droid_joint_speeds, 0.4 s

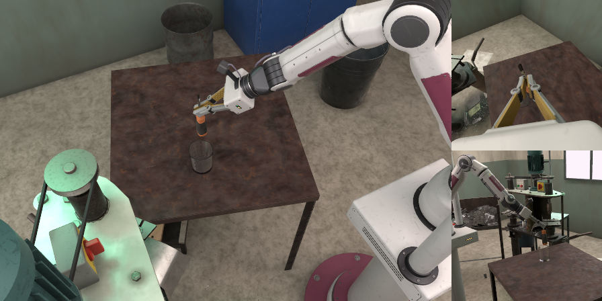R joints -34 35 107 -56 -16 31, 561 440 256, 47 59 -65, 85 -50 15, 5. Camera -164 711 1107, 53 -26 -81, -44 -90 -1

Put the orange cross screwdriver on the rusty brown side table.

[0.21, 0.07, -0.02, -0.15, -0.21, -1.44, 1.00]
